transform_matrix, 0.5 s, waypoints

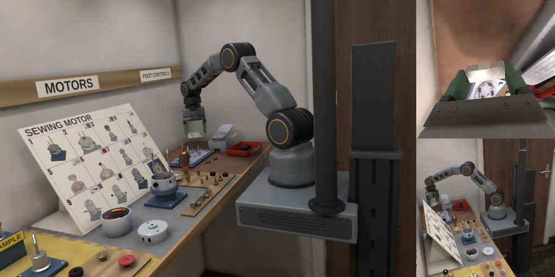R 539 -250 949, 1 -1 -100, -85 -53 0, 71. Base. Camera -159 949 1230, 46 -86 -23, -89 -45 -10
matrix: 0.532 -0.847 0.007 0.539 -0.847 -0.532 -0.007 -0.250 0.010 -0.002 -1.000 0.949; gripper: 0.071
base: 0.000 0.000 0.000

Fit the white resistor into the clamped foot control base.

matrix: 0.916 -0.402 0.009 0.510 -0.402 -0.916 -0.002 -0.178 0.009 -0.001 -1.000 0.952; gripper: 0.065
